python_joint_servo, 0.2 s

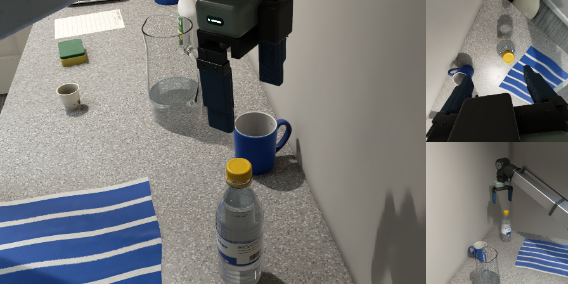R joints -23 115 268 255 0 -113 23, 912 368 1212, 3 2 -100, 0 -100 -2, 94. Camera 1132 17 1487, -48 61 -64, 81 58 -5
arm.servo_j([-0.403, 2.004, 0.268, 0.255, 0.001, -1.966, 0.404])
arm.gripper.move(0.094)

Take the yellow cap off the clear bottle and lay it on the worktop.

arm.servo_j([-0.379, 1.989, 0.264, 0.251, -0.001, -1.963, 0.379])
